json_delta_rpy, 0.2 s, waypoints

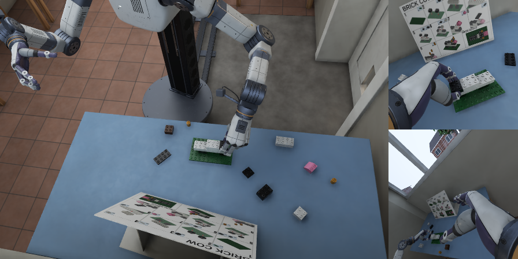R 538 -48 341, -19 96 -19, 98 19 -3, 96, tips 15 -12 123, 21 106 124, 4 106 125, -13 107 122, -28 104 102. L 407 533 67, 16 -30 -94, -94 -34 -6, 26, tips 15 -24 124, 24 -65 125, 7 -65 124, -10 -42 56, -22 -42 51. Base. Camera 838 742 1002, -40 -31 -86, -48 87 -9

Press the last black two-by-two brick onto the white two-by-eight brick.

{"left": {"position": {"x": 0.0, "y": -0.1, "z": -9.0}, "rotation": {"roll": -0.2, "pitch": 0.0, "yaw": 0.0}, "grip": 0.11, "thumb": {"thumb_x": 2.9, "thumb_y": -28.3, "thumb_z": -9.6}, "index": {"index_x": -2.0, "index_y": 13.4, "index_z": -4.8}, "middle": {"middle_x": -0.8, "middle_y": 12.2, "middle_z": -4.9}, "ring": {"ring_x": -0.2, "ring_y": -0.2, "ring_z": -0.2}, "little": {"little_x": 0.4, "little_y": 0.0, "little_z": -0.1}}, "base": {"forward": -0.1, "left": 0.0, "turn_left": 0.0}}
